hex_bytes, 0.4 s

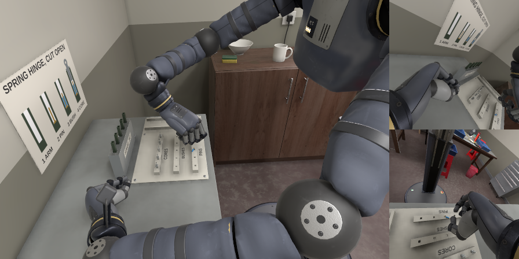R -27 442 568, 6 99 14, 88 1 -47, 4, tips 18 33 107, 18 61 108, 6 44 74, -10 40 66, -22 39 60. L -185 431 396, 31 34 89, 94 0 -33, 0, tips 14 -39 123, 22 -48 125, 4 -49 125, -12 -51 122, -28 -53 110. Base. Camera 499, -2 58 81, 100 3 0

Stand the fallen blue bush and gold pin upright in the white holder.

7D183992481F8256ABF40800800800800800800800800800800800800800800800800800800800800800FFF800800800800800800800800800800800800800800800800800800
